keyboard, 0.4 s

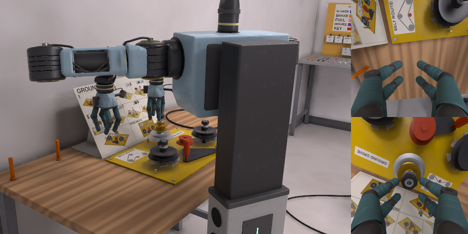R -72 462 1486, 0 100 -1, -17 -1 -99, 38, tips 18 -28 131, 19 27 132, -19 27 131, -19 -27 131. L -237 441 1251, 0 100 0, 74 0 -67, 28, tips 19 22 131, 19 -22 131, -19 -22 131, -19 21 131. Base. Camera 608, 1 30 95, 100 -2 0

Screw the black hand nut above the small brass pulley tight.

R> d6 s14 q48 x10 thumb 1 5 0 index 0 -6 -1 middle 0 -5 0 ring 0 5 0
